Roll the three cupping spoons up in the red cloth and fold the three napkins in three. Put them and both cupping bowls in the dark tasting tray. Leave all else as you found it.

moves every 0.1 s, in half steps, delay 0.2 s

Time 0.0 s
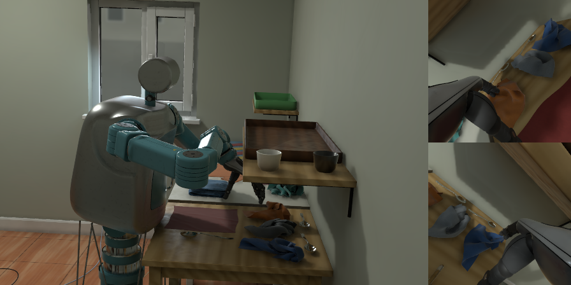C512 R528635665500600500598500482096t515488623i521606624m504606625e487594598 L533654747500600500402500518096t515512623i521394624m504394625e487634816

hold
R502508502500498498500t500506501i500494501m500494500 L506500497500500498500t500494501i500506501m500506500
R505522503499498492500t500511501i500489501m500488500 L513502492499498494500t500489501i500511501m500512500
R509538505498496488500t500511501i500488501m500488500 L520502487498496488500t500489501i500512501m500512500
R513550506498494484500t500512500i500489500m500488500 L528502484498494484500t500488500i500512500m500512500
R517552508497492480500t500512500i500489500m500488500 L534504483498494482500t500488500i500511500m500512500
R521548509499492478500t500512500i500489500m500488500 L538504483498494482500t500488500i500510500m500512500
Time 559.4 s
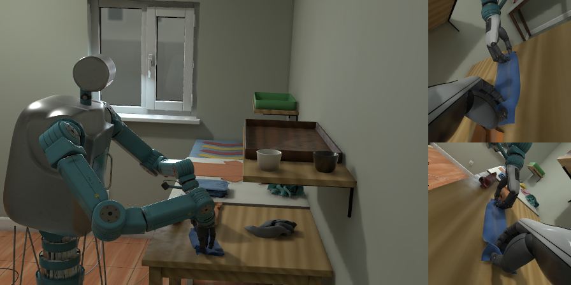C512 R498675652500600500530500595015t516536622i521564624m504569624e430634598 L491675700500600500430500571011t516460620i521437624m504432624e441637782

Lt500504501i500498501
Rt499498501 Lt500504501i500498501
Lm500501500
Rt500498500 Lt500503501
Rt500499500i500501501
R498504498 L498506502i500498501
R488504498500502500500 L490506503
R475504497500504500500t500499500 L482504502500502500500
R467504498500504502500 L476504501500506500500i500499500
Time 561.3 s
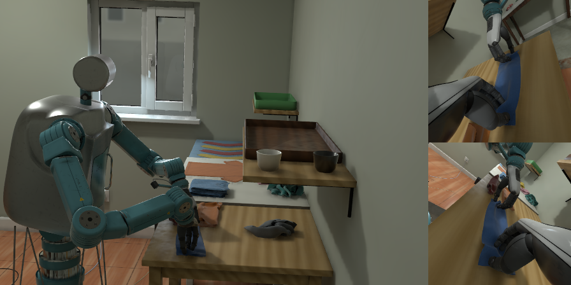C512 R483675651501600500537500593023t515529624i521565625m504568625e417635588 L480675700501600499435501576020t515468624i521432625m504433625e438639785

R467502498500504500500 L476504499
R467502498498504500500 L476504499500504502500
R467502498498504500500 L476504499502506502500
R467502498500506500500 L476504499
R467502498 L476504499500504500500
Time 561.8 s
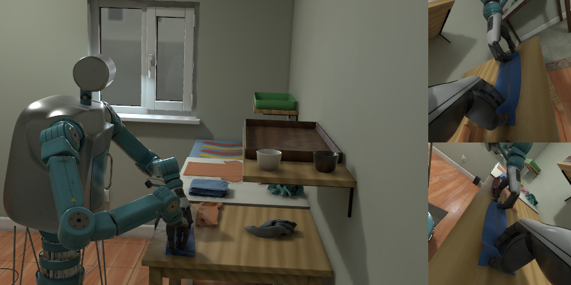C512 R474675650500600500541500591023t515529624i521566625m504568625e410635584 L474675699500600499439501579020t515468624i521432625m504433625e436640787

R467502498500504502500 L476504499500506502500
R467502498500504502500 L476504499500506502500
R467502498500506500500 L476504499500506500500
R467502498500506500500 L476504499
R467502498 L476504499500504502500
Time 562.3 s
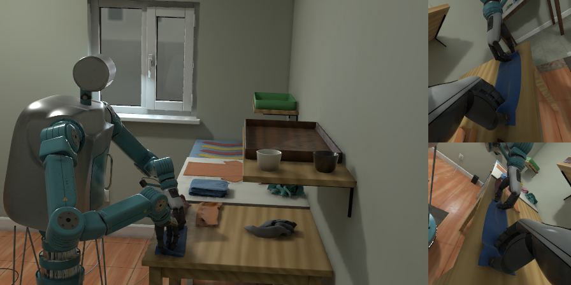C512 R466675650500600500545500589023t515529624i521566625m504568625e404634580 L469675699500600500442500582020t515468624i521432625m504433625e434640788

R469502498500504500500 L478504499500506502500
R480502499 L484504500
hold
hold
hold
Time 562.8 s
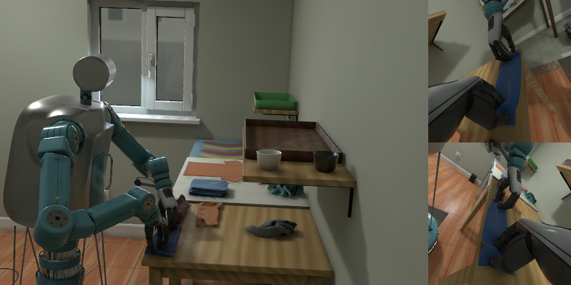C512 R458675650501600500549499587023t515529624i521566625m504568625e397632577 L463675699500600499446501584020t515468624i521432625m504433625e433641789

R500490500i500501500 L500490500t500502500i500499500
R502476500t500497500i500504500m500502500 L500478500t500506500i500497500m500497500
R504464499t500493500i500506500m500505500 L502464500t500510500i500495500m500494500
R506460499500502500500t500492500i500506500m500506500 L504460501500498500500t500510500i500495500m500494500
R512458500502510498500 L512460502500492498500
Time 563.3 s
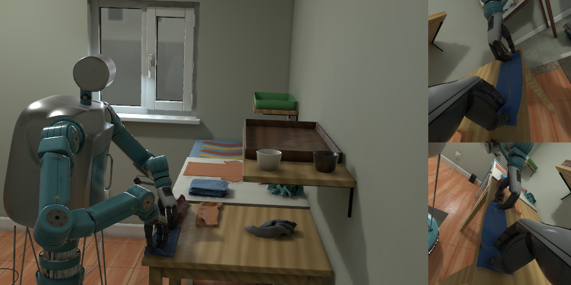C512 R458673650500600500549500587024t515528624i521567625m504568625e398631577 L463673699500600499446500584023t515470624i521431625m504433625e434640789

R521460503505516495500 L519466507497486496500
R531462508507520495500 L530468512495482495500
R542464510507520495500 L539470519495482495500
R552468513507520495500 L550474523495482495500
R557472516507520493500 L556478525495482495500
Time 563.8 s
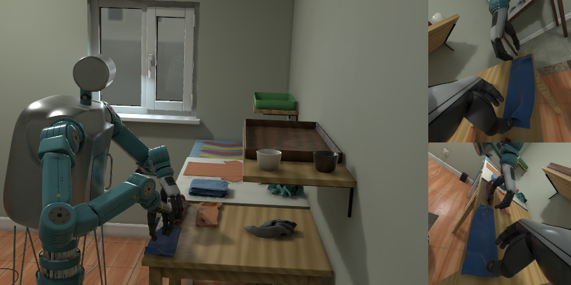C512 R462662650503600503557496582038t515520624i521573625m504574625e401630577 L467663700502600498439503579038t515480624i521426625m504427625e436638788

R561476518507522493500 L558480526495482495500
R563480518507522493500 L560482526493484495500
R563486516507520495500 L558488526493484495500
R559490516505520495500 L556494525495482495500
R555494517503520494500 L553496521497482496500
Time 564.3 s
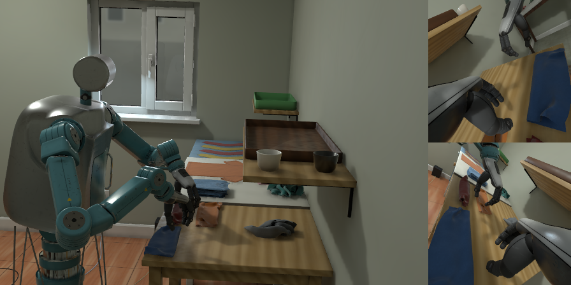C512 R478655655509599509571487569038t515520624i521573625m504574625e410635584 L481657706507600494427510568039t515480624i521426625m504427625e437635791

R553498517503518494500 L551498519497484496500
R553502515503518494500 L551500519499486496500
R555502515501518496500 L549502519499486496500
R555502517501518496500 L549502517499486496500
R553502517501518496500 L551502517497484496500
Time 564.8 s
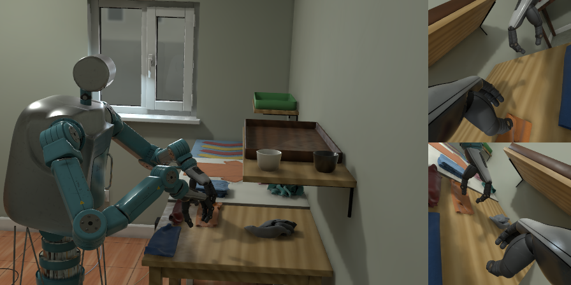C512 R491654658515598510581482556038t515520624i521573625m504574625e419639593 L494656711511599492419514557039t515480624i521426625m504427625e438634791

R555502517501518494500 L553502517497484496500
R555504517501518494500 L551502517499486496500e513492492
R555504517501518496500 L551504517499486496500
R553504517501516496500 L549506515499486496500
R549504515501514494500 L546506514498486498500
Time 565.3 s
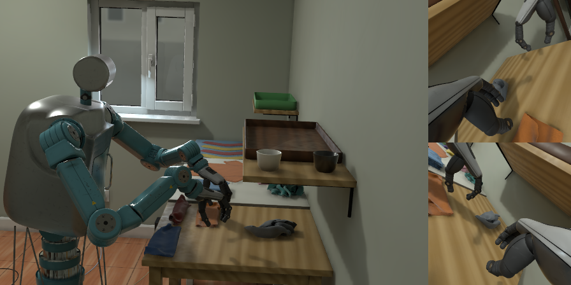C512 R506654663520598509588478542038t515520624i521573625m504574625e427641604 L508657716515599493413517546039t515480624i521426625m504427625e441633789

R542506514501514496500 L542504512498488498500
R538506513501512496500 L536504511500490498500
R532506512501510496500 L529504508500492498500
R525504509502508498500 L523504507500494498500
R519502505502506498500 L517504506500496498500
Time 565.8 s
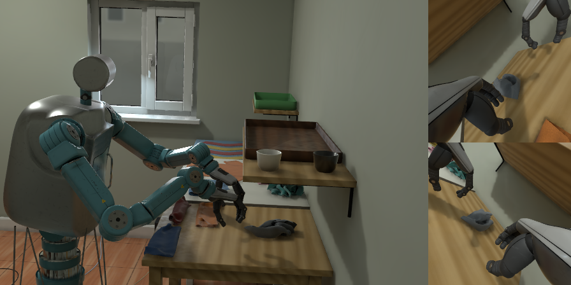C512 R520656667524597507592475529038t515520624i521573625m504574625e433641614 L521658720518598494408519534039t515480624i521426625m504427625e444633786

R510502503500504498500 L510502503
L504500499500498498500
L500500500
hold
hold
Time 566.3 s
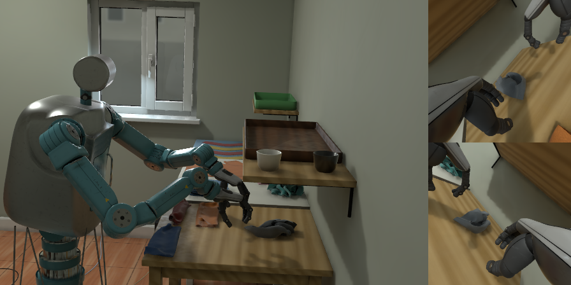C512 R524657668526596506593473524038t515520624i521573625m504574625e434641617 L525659721519598494407520531039t515480624i521426625m504427625e445633784

R493498491502498502500 L509506491501496504500
R485496480506496503500 L518512483501492506500
R478496469509496505500 L525514476503488508500
R475494465509496505500 L527518474503486510500
R473494465509494507500 L529518474503484510500
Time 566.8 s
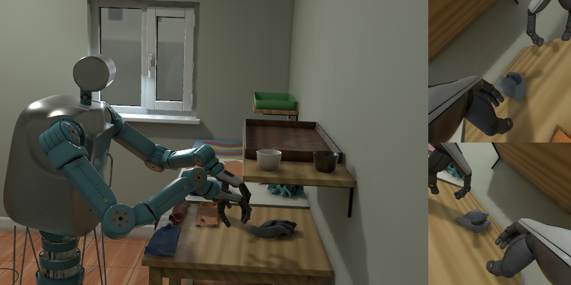C512 R523656667525596509593473525038t515520624i521573625m504574625e433641615 L527660720518598495406518528039t515480624i521426625m504427625e446633781

R473494463509494507500 L529520474501484510500
R473492463509494507500 L529518478501484510500
R475492463509494505500 L528520480503484510500
R475492465511494507500 L526518480503486508500
R475492465511494509500 L524518481501488506500
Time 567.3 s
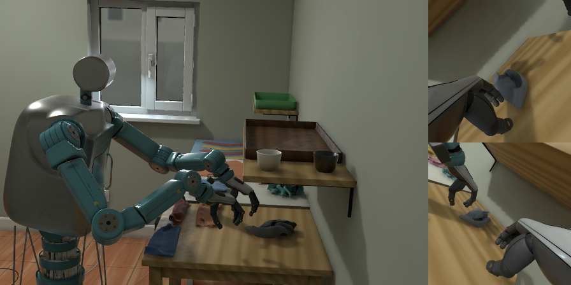C512 R515654658520596518593476527038t515520624i521573625m504574625e427641605 L534665713508600499402509515039t515480624i521426625m504427625e452630767

R475490465511494509500 L522518483499490506500
R478490469511494509500 L520516487501492506500
R482494474509496507500 L515512490501494504500
R487494482507496505500 L509508493500496502500
R493496491
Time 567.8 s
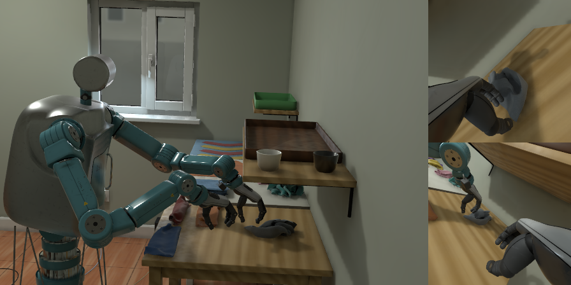C512 R509652650513595527593479530038t515520624i521573625m504574625e421639596 L539670709502600500400502505039t515480624i521426625m504427625e456625755

L502500500500498500500
L502500500
hold
hold
hold
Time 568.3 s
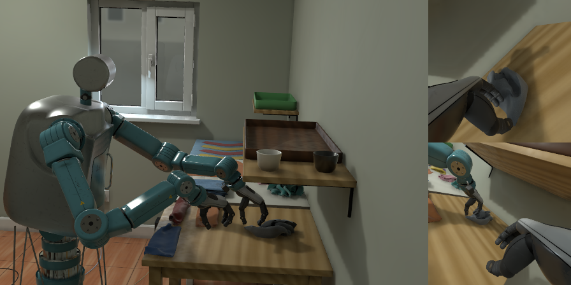C512 R507651647510595531593480531038t515520624i521573625m504574625e420639594 L541671708500600501400500502039t515480624i521426625m504427625e457624752

L498506500
L498518500
L498528498
L497530496
L499524496
L498518500t500500501
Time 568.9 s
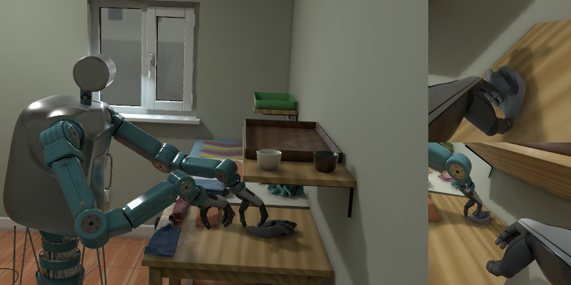C512 R507651647510595531593480531038t515520624i521573625m504574625e420639594 L540674708500600501400500502039t515480624i521426625m504427625e456625751

hold
L498514502t502499501m500499501
R502502500 L498512502
Li501500501
L498510502
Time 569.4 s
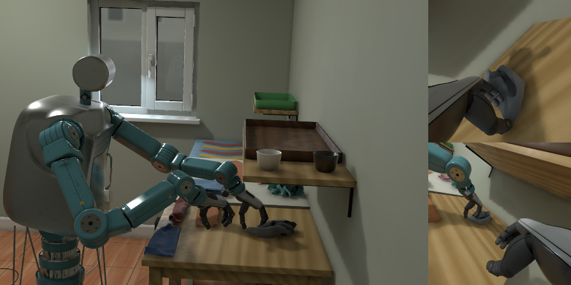C512 R506651647510595531593480531038t515520624i521573625m504574625e420639594 L541675707500600500400500502039t514480624i521427625m504427625e456625750

Lt503499500
L498508500
Li500499500
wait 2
Lt500495500i500506500m500505500
Lt499495500
L500510500i500507500m500506500
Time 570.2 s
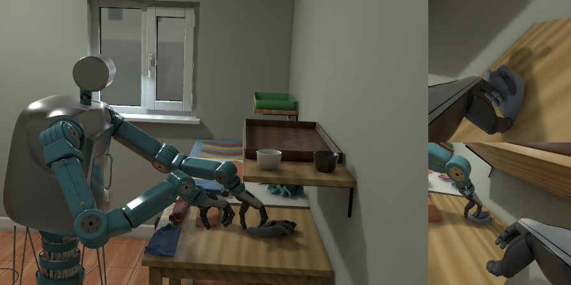C512 R506651647510595531593480531038t515520624i521573625m504574625e420639594 L541675707501600500400501502038t516479624i521427626m504426625e456625750

Lt499496500i500507500m500506500
L498510502t500496500i500507500m500505500
Lt500495500i500507500m500506500
Lt500495500i500507500m500506500
L498508502t500495500i500507500m500506500
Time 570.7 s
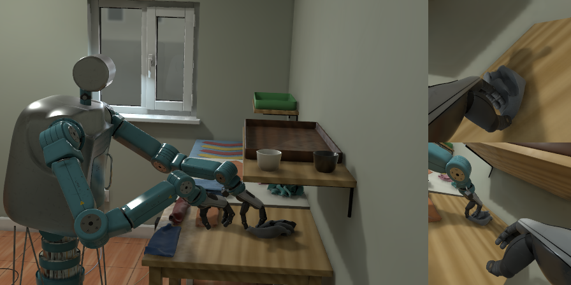C512 R507651647510595531593480531038t515520624i521573625m504574625e420639594 L541675707501600500400501502023t515474624i521436626m504435626e456625750

Lt500495500i500508499m500506500
L498510502t500495500i500508499m500506500
Lt500495500i500507499m500506500
Lt500494500i500506499m500506500
Lt500493500i500505499m500506500
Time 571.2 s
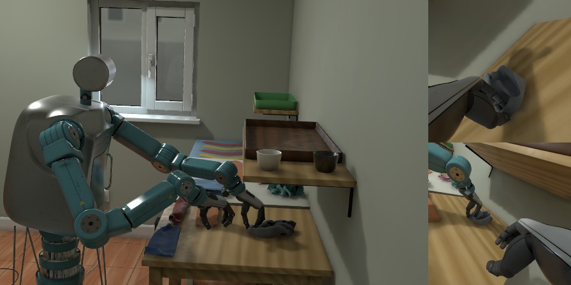C512 R506651647510595531593480531038t515520624i521573625m504574625e420639594 L541675707501600500400501502007t515468625i521447626m504444626e456625750

Lt500499500m500506500
L498510502t501489497i499507498m500504498
Lt502480493i498512495m500506496
L498508502t503473490i497516493m501507495
hold
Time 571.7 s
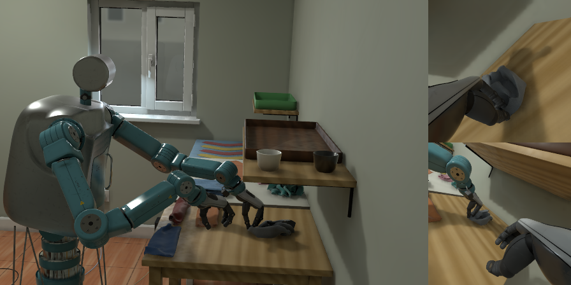C512 R507651647510595531593480531038t515520624i521573625m504574625e420639594 L541675707500600500400500502000t515465625i522451625m504452626e456624750

L498510502
Lm500506497
hold
L500508502
L500510502
hold
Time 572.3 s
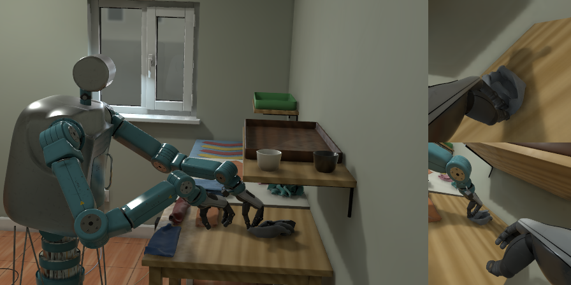C512 R507651647510595531593480531038t515520624i521573625m504574625e420639594 L541675707500600500400500502000t515465625i522452625m505453624e456624750

L500508502
L502508502
hold
L502510502
L502508502
hold
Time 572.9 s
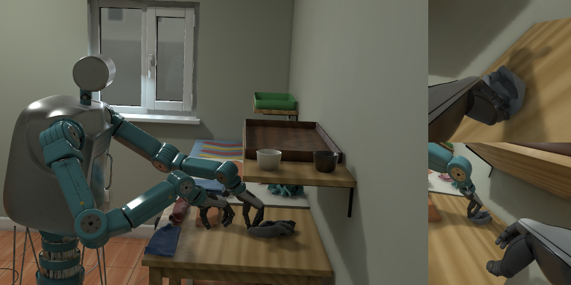C512 R506651647510595531593480531038t515520624i521573625m504574625e420639594 L541675707500600500400500502000t515465625i522452625m505453624e457624749

hold
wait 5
L496498503500502498500
R500500498502502502500 L492488501
R497498496504502501500 L488474498499504494500
R495498495504502501500 L481464495501506492500
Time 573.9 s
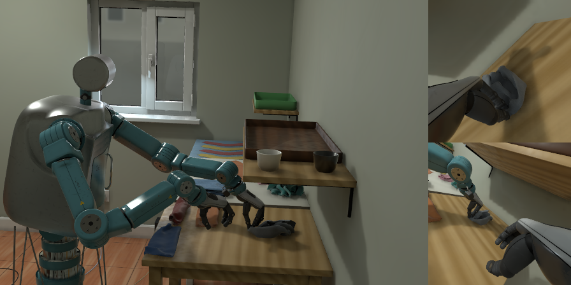C512 R507651647510595531593480531038t515520624i521573625m504574625e420639594 L541675707500600500400500503000t515465625i522452625m505453624e457624750

R495498495506504503500 L477458493501506492500
R495496495509504505500 L472454490499506492500
R495494493511506507500 L466454489499508492500
R495494491513506506500 L464454487499510492500
R493494491513506506500 L464456485499508492500
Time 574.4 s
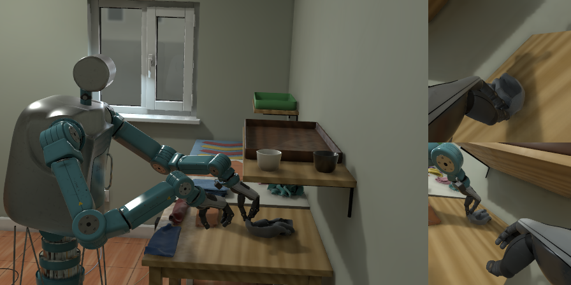C512 R506651646509593535594481528038t515520624i521573625m504574625e419639593 L537667706506600500400506507000t515465625i522452625m505453624e455628757

R493496491513506506500 L461456483499508492500
R495494491513504504500 L461456483499508490500
R495494493511504505500 L463456483499508490500
R493494495511506507500 L466454485499508492500e502496514
R494494497513506506500 L468452484499508492500
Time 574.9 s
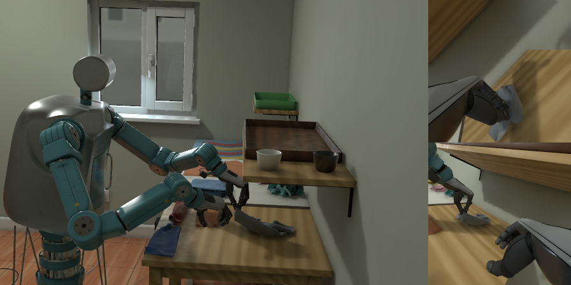C512 R504649644506589546596483520038t515520624i521573625m504574625e416639592 L527653702516599498402516515000t515465626i522452625m505453624e452631762

R494496497513504506500 L470450486499508492500
R495496497513504506500 L470452488497506494500
R494496499515506506500 L472448488497506494500
R494496501515506504500 L474448487499506492500
R494494501515504504500 L474446487499506492500
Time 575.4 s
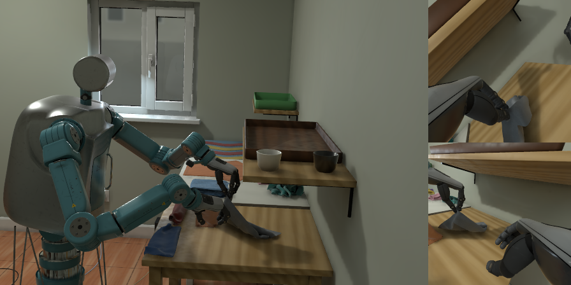C512 R502647643503583555598487514038t515520624i521573625m504574625e414640591 L518641698523597495405524521000t515465626i522452625m505454624e453630764

R494496501513504504500 L474446489497506492500
R494496501513504506500 L476446489497506492500e514476502
R494494503513504506500 L478446489499506492500e522462511
R494496503515504504500 L479444491499506494500e521462507
R494496501515504504500 L479444491497506494500e516470500
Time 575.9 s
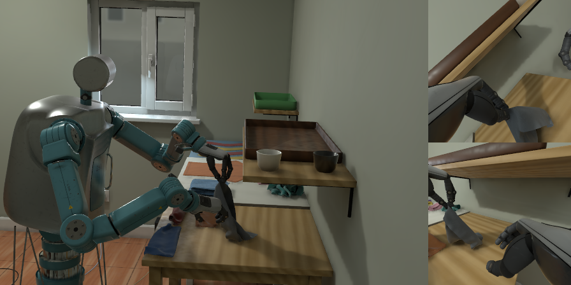C512 R500645643502576565599490508038t515520624i521573625m504574625e411642592 L512626695530595491408531526000t515465626i522452625m505454624e455627764

R494496501515504504500 L481444493497506492500
R494496503513504506500 L485444492497506492500
R494498503515504504500 L485444494497506492500e516470496
R494496503514504502500 L485442494497504492500e519456507
R495496505514504502500 L485444496499504492500e517456508
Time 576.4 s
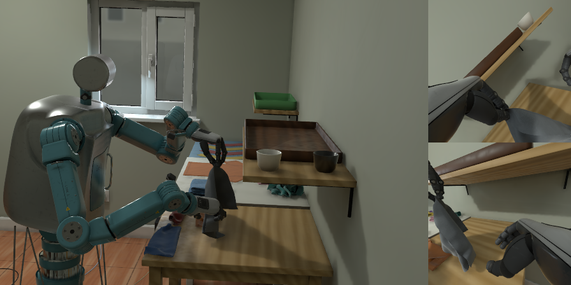C512 R499644644502567575600493504038t515520624i521573625m504574625e409643593 L507612692536593488412538530000t515465626i522452625m505454624e459619764

R495496507514504502500 L487444496497506492500e512464498
R495498507514504502500 L489448495497506494500e509474495
R497498506512504502500 L491452495497504494500e509476493
R497498506510502503500 L492456497497504494500e507476495
R497498506510502501500 L494460499497504494500e509470505
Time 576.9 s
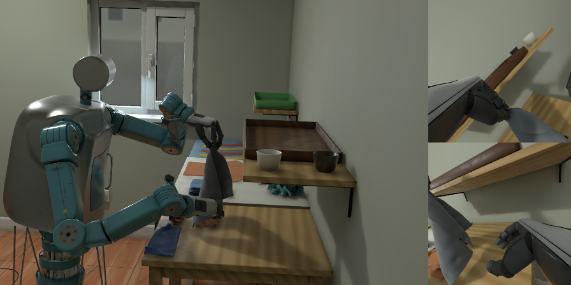C512 R498643646503557582600495500038t515520624i521573625m504574625e406646595 L504598691541590484416544532000t515465626i522452625m505454624e463609765

R497498506508502501500 L496466499499504494500e508466511
R499500506506502501500 L496472499499502496500e505470509
R499498504506502501500 L496476499497502496500e503478506
R498500502 L498482500e502488502
L500490500
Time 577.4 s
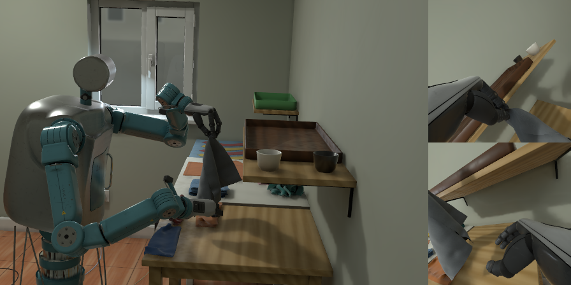C512 R497642648504549587600497497038t515520624i521573625m504574625e404648597 L502587690545587481420549535000t515465626i522452625m505454624e465602765

R500500500502500500500
hold
hold
hold
hold
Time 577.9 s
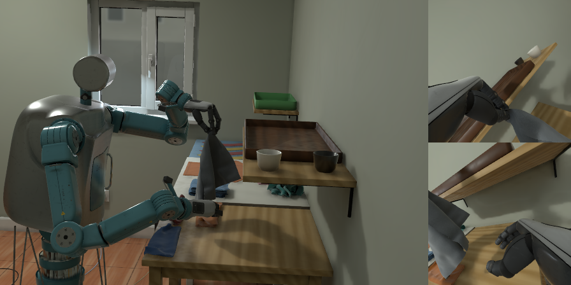C512 R497642648505547588600497496038t515520624i521573625m504574625e404649598 L502584690546587480420550534000t515465626i522452625m505454624e465600766

hold
hold
hold
hold
hold
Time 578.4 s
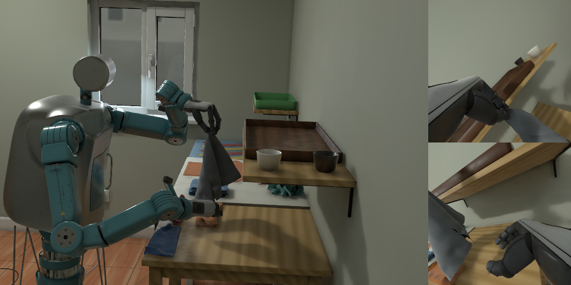C512 R497642648505547588600497496038t515520624i521573625m504574625e404649598 L502584690546587480420550534000t515465626i522452625m505454624e465600766

hold
hold
hold
hold
hold
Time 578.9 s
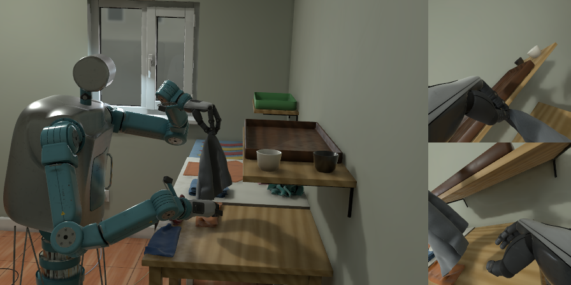C512 R497642648505547588600497496038t515520624i521573625m504574625e404649598 L502584690546587480420550534000t515465626i522452625m505454624e465600766

hold
hold
hold
hold
hold
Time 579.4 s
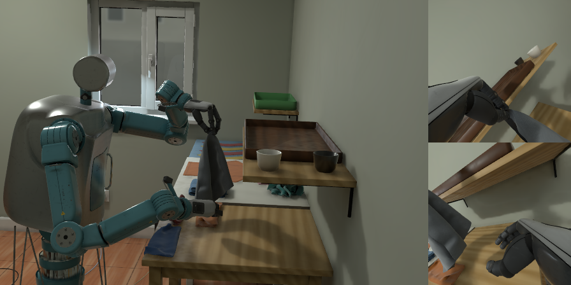C512 R497642648505547588600497496038t515520624i521573625m504574625e404649598 L502584690546587480420550534000t515465626i522452625m505454624e465600766

hold
hold
hold
hold
hold
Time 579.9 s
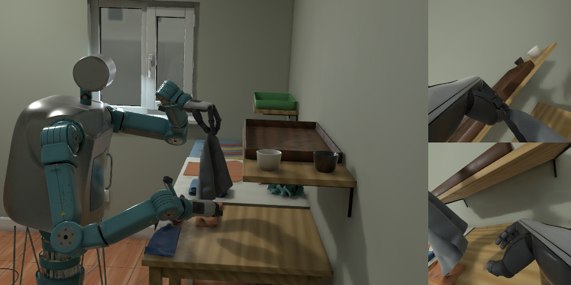C512 R497642648505547588600497496038t515520624i521573625m504574625e404649598 L502584690546587480420550534000t515465626i522452625m505454624e465600766

hold
hold
hold
hold
hold
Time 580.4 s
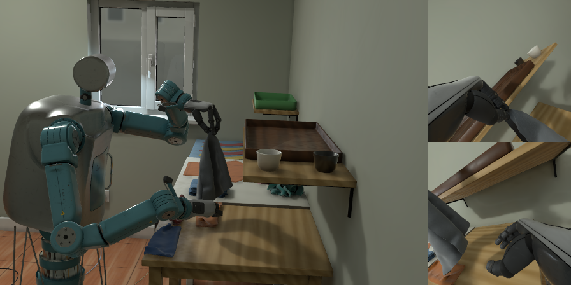C512 R497642648505547588600497496038t515520624i521573625m504574625e404649598 L502584690546587480420550534000t515465626i522452625m505454624e465600766

hold
hold
hold
hold
hold
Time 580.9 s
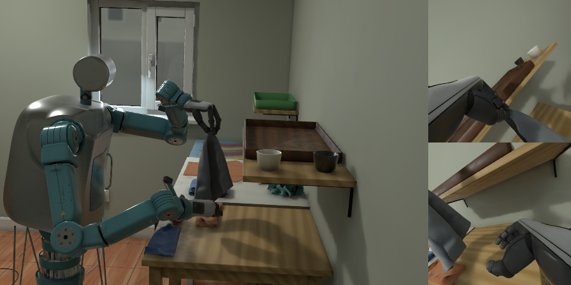C512 R497642648505547588600497496038t515520624i521573625m504574625e404649598 L502584690546587480420550534000t515465626i522452625m505454624e465600766

hold
hold
hold
hold
hold
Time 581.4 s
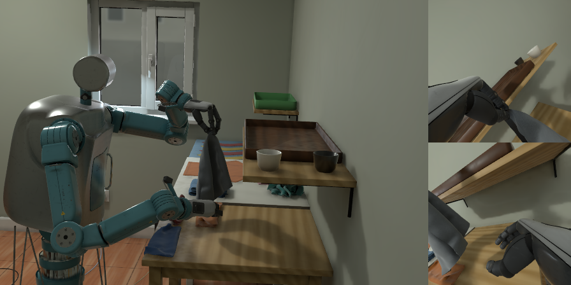C512 R497642648505547588600497496038t515520624i521573625m504574625e404649598 L502584690546587480420550534000t515465626i522452625m505454624e465600766

hold
hold
hold
hold
hold
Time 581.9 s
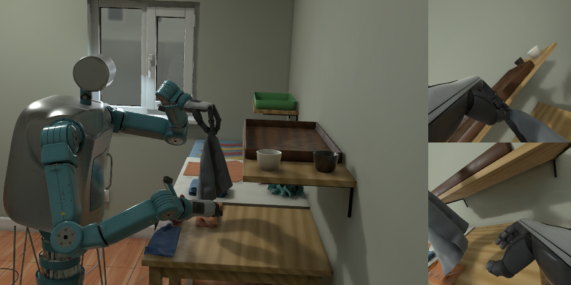C512 R497642648505547588600497496038t515520624i521573625m504574625e404649598 L502584690546587480420550534000t515465626i522452625m505454624e465600766

hold
hold
hold
hold
hold
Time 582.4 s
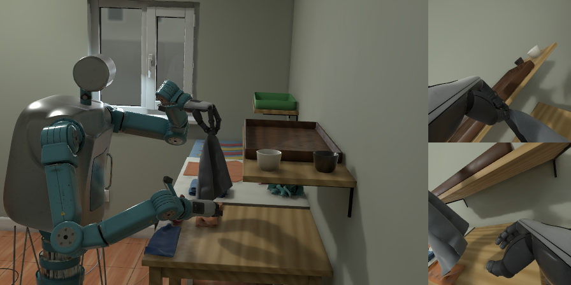C512 R497642648505547588600497496038t515520624i521573625m504574625e404649598 L502584690546587480420550534000t515465626i522452625m505454624e465600766

hold
hold
hold
hold
hold
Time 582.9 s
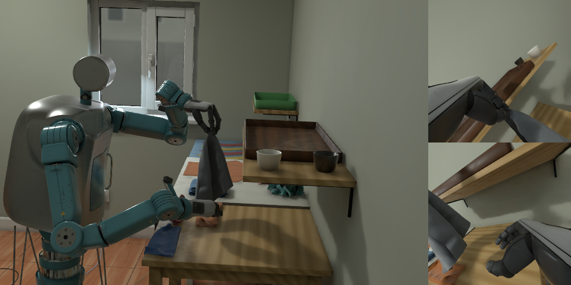C512 R497642648505547588600497496038t515520624i521573625m504574625e404649598 L502584690546587480420550534000t515465626i522452625m505454624e465600766

hold
hold
hold
hold
hold
